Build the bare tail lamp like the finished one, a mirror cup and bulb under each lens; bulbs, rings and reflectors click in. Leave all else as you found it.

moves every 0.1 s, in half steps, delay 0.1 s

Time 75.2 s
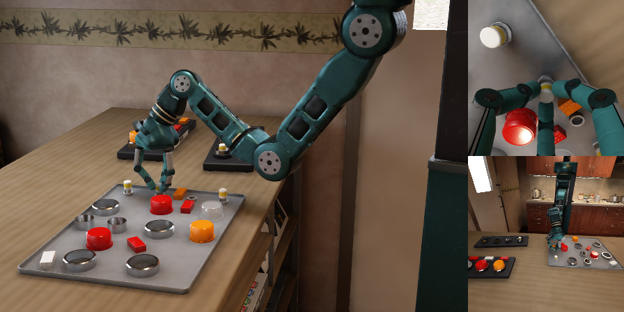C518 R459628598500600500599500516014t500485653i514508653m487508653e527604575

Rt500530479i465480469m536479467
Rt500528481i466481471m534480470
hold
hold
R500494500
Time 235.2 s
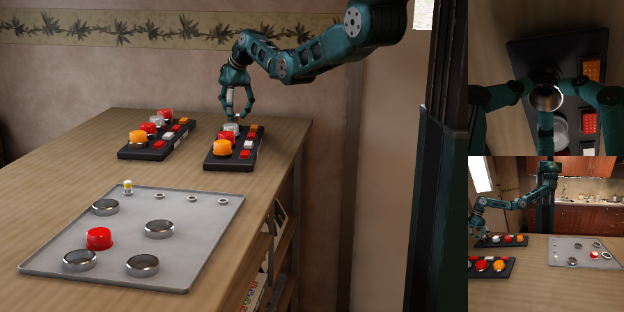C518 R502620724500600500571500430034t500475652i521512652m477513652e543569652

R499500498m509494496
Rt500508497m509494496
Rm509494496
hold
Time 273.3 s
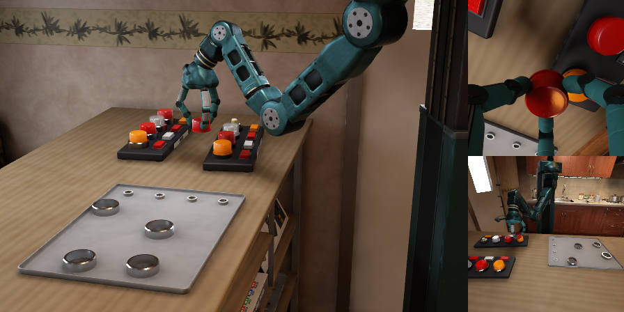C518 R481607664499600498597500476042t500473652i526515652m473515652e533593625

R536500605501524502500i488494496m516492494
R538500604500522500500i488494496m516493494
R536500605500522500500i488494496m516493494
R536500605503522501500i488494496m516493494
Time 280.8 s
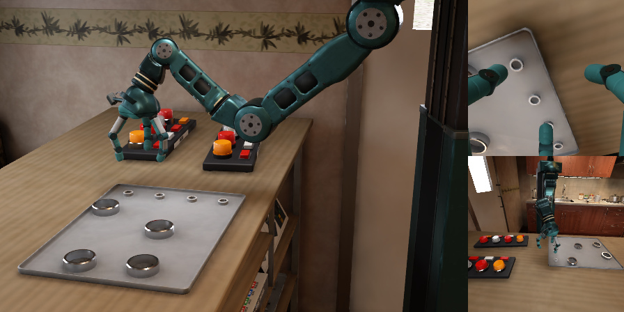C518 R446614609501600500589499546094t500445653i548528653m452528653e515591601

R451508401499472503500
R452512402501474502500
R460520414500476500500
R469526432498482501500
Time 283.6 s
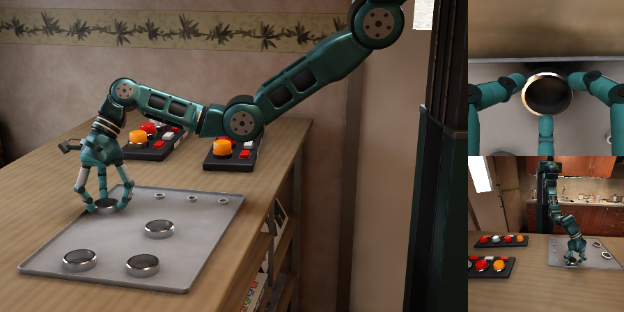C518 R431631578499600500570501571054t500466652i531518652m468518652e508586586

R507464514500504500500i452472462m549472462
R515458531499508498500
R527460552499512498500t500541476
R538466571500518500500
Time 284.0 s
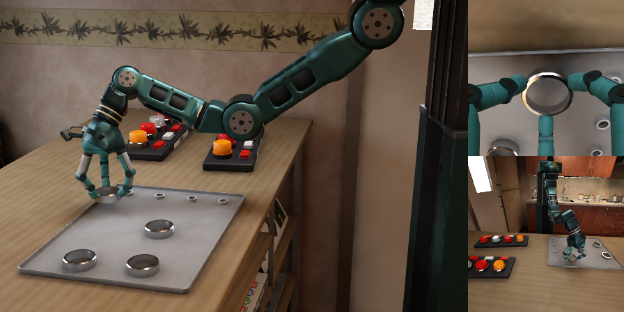C518 R432624581499600500572501569052t500468651i530518652m469518652e508586588

R546474584502522499500
R554480592502524499500
R556482592500526500500
R559484593499526498500
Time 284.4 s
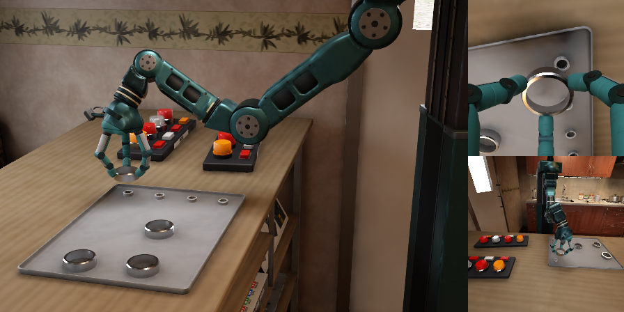C518 R442618598499600500582501558052t500468651i530518652m469518652e514591595

R561484589499526498500
R563482588502528499500
R565482587502528499500
R566482586502528499500
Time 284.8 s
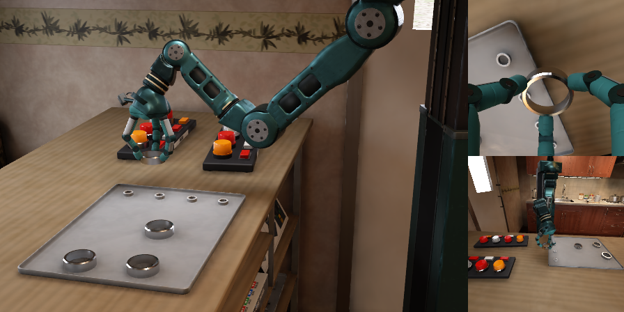C518 R455614617499600500592501540052t500468651i530518652m469518652e521595604

R570484583499530498500
R574482583499530498500
R575482580502530499500
R576484579502530499500
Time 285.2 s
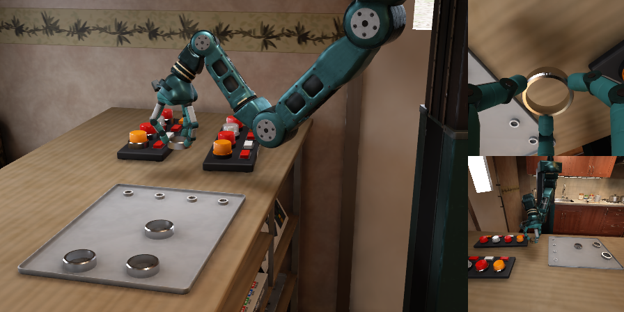C518 R470610635499600499598501519052t500468651i531518652m469518652e528597613

R577492576502532499500
R578500573500532500500
R570514562500528500500
R556524549501522497500
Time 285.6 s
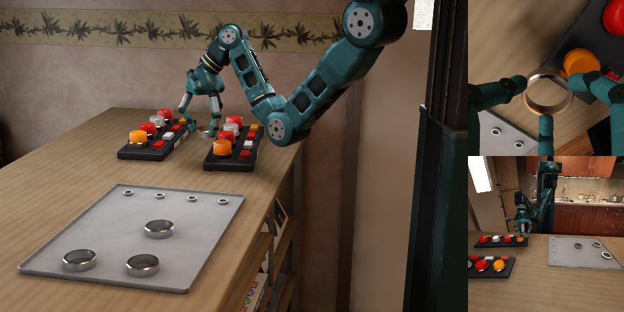C518 R486608651499600500600501496052t500468651i531518652m469518652e537599620

R534528530501514497500
R516524513
R505514504t500540477
hold
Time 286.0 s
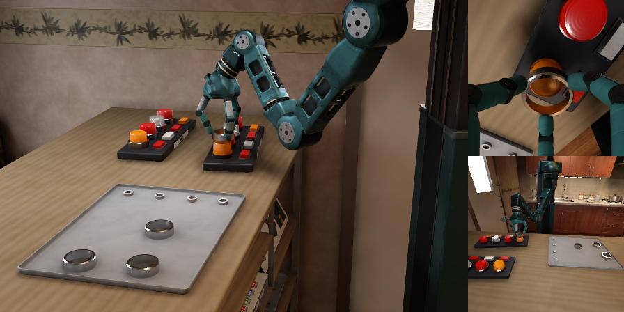C518 R495613659499600500599500485052t500468651i531518652m469518652e543602620

hold
hold
R497506499500502500500
R494512499
R494520499
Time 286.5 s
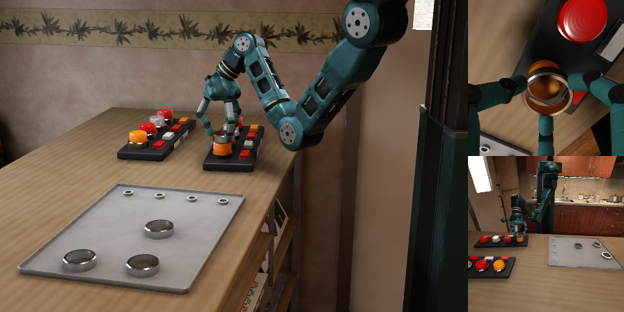C518 R495614659500600500599500485052t500468651i531518652m469518652e543603620

R497524499
R500528500
R500530500501500502500
R500528500
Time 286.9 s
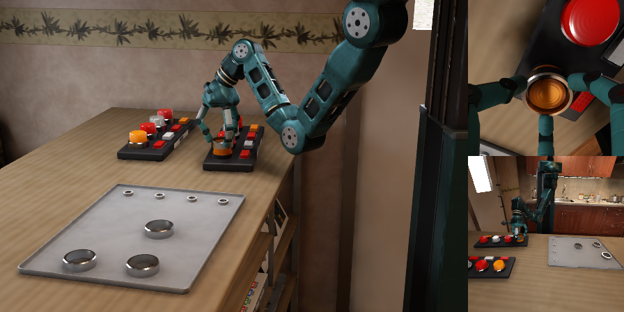C518 R494619659500600500599500484052t500468651i531518652m469518652e545604618

R500530500
R500534500m548473464
R500536500t500541476m547473466
R500534500
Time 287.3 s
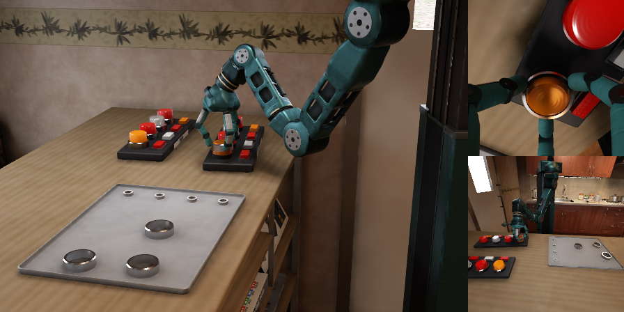C518 R494622658499600500599502484052t500468651i531518652m470517649e546605617

Rm547473469
hold
hold
R500508500
R500484500
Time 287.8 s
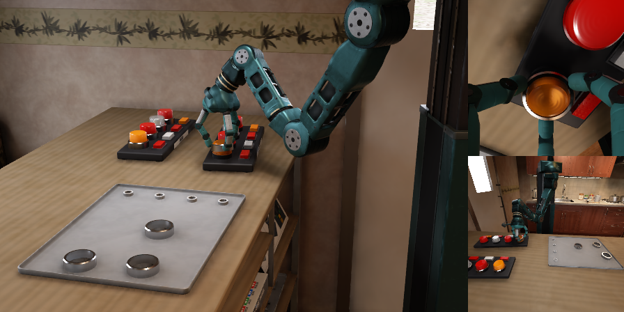C518 R494622659499600500599501484052t500468651i531518652m470517648e546605617

R501464502
R500450500t500540477m548472465
R503462498
hold
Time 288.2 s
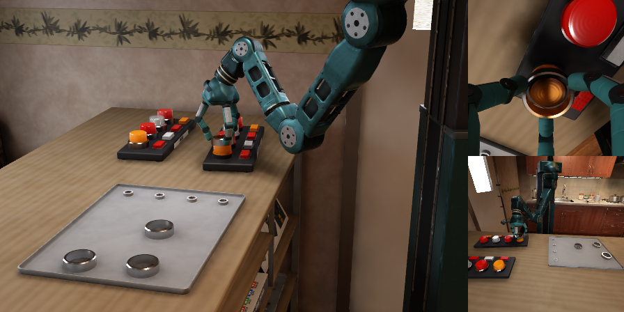C518 R494616659499600500599501484052t500468651i531518652m470518651e544603619

hold
R498500501
R498500501m548472464
R499504498508500502500
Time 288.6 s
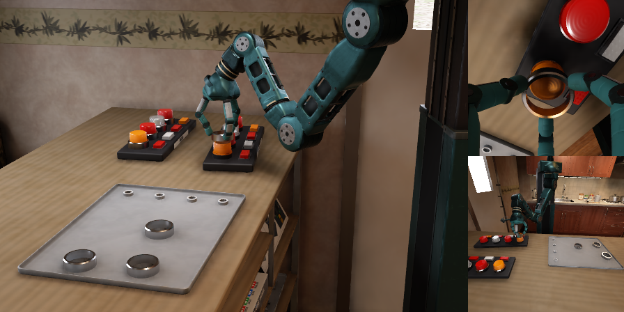C518 R494614659499600500599501484052t500468651i531518652m470518651e543603620

R499512496517500503500
R499522496514500503500
R499530498
R500532500
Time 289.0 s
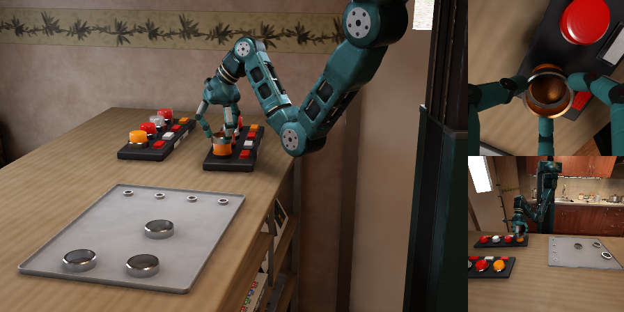C518 R494616658497600508599504485052t500468651i531518652m470518651e545605616

R500532500
R500530500
R502530499
R500538500m547473466
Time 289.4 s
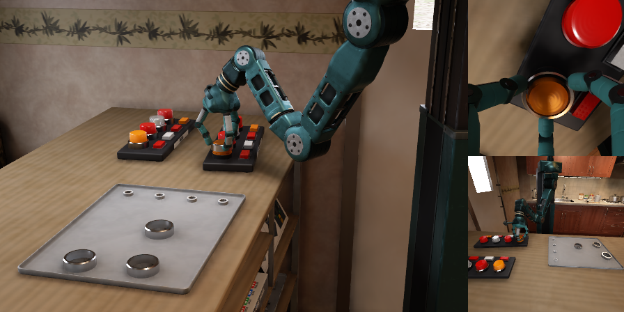C518 R494621658497600509599504485052t500468651i531518651m470517650e547607614

R500540500
R500540500
Rm546473470
hold
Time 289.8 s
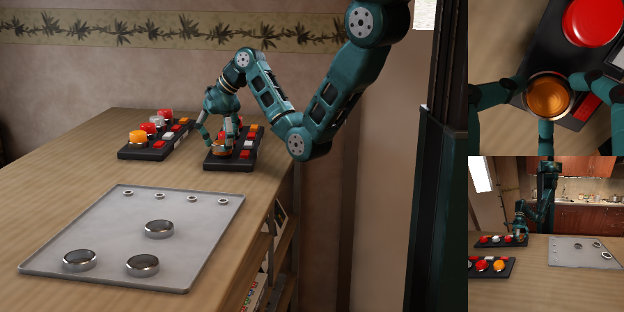C518 R494622658497600509599504484052t500468651i532518651m470517648e547607613

hold
R500512500
R500488500
R498468501m547473468
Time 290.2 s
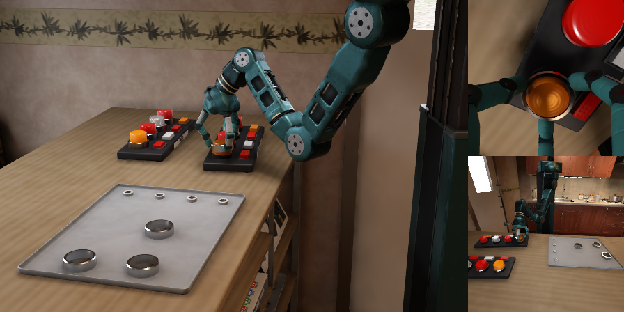C518 R494622658498600508599503484052t500468651i531518652m470517649e546607614

R500452500m548472465
R502462499
R502484499
hold
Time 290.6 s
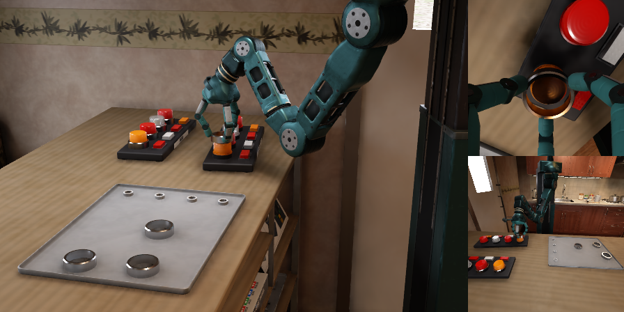C518 R494615658498600508599504485052t500469651i531518652m470517650e544605617

hold
hold
hold
R502506496504500502500
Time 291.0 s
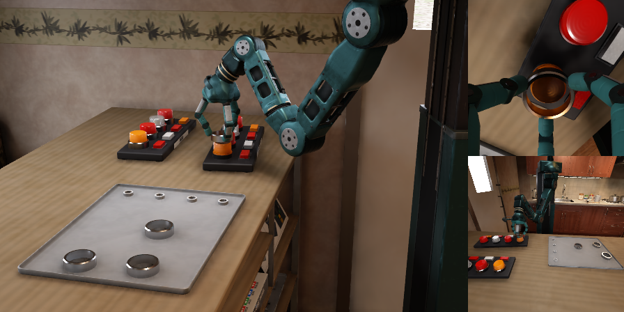C518 R494614658498600508599504485052t500469651i531518652m470517650e544605617

R502514496506500506500
R502522496505500504500
R502524499
R500528500
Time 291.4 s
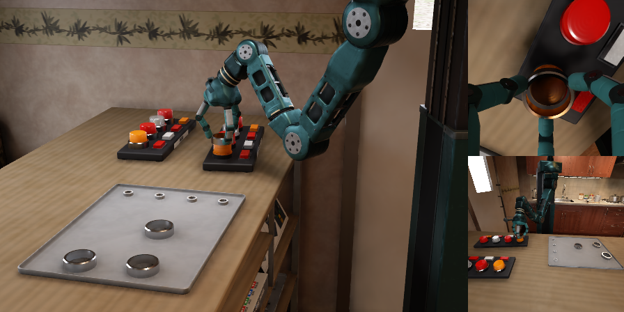C518 R494617658495599511599507485052t500469651i531518652m470517650e546607614

R498530501
R500532500i451472463m548472463
R502528499
R500522500
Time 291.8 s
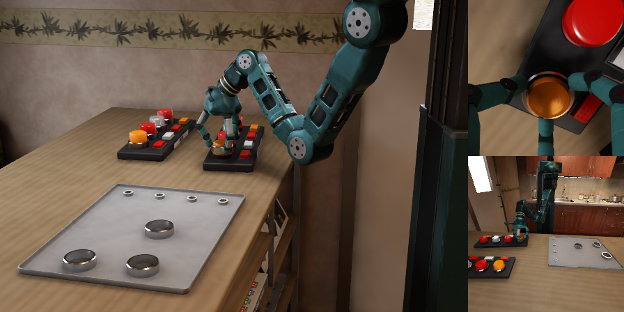C518 R494623658495599511599506485052t500469651i531518652m470517650e549609611

R500516500
R500508500
hold
hold
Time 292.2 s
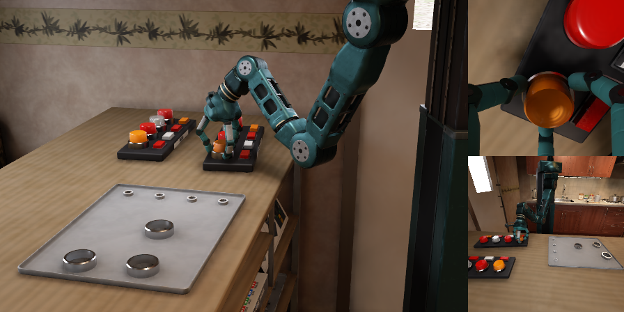C518 R494626658495599512599507485052t500469651i531518652m470517650e550610610

R500514500
R500524500
R502530499
R500536500m547473466
R500536500
